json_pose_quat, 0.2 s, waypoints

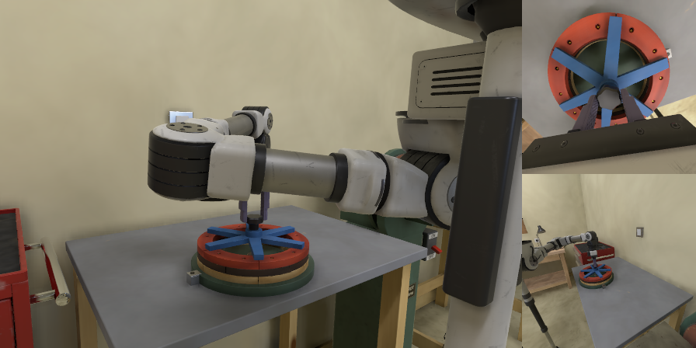R 645 41 128, 0 0 -100, -20 -98 0, 41. Base. Camera -7 499 351, 80 -58 -15, -59 -81 3
{"arm": {"position": [0.645, 0.041, 0.128], "rotation": [0.002, 0.995, -0.099, 0.001], "gripper": 0.041}, "base": [0.000, 0.000, 0.000]}

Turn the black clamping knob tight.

{"arm": {"position": [0.646, 0.040, 0.128], "rotation": [-0.002, 0.953, -0.303, -0.001], "gripper": 0.031}}
